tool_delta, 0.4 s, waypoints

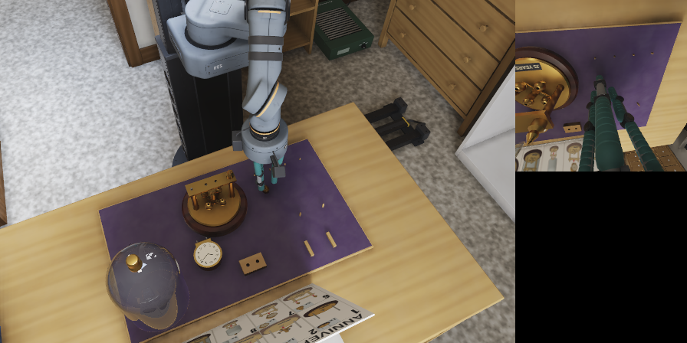R 23 910 567, 3 100 0, 47 -1 88, 29. Base. Camera 975, 0 84 54, 100 0 0

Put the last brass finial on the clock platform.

R500500520500503492501
